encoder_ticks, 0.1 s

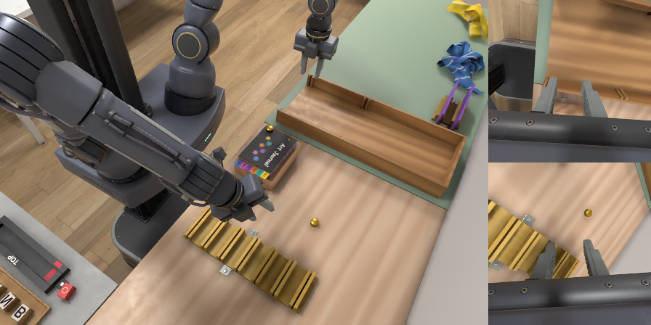R joints -3 21 0 120 14 18 31, 457 -122 152, 36 40 -84, 59 60 54, 38. L joints 15 7 -4 113 -22 55 -94, 357 353 175, 0 -1 -100, 100 6 0, 33. Torso joints 494. Base. Camera 626 -473 849, -31 51 -80, 85 52 0
2011,2283,2043,3415,2202,2255,2399,38,2215,2128,2001,3336,1800,2675,983,33,494,0,0,2048

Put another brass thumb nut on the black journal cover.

1925,2317,2005,3408,2037,2199,2302,38,2246,2140,1970,3265,1816,2708,1007,33,494,0,0,2048
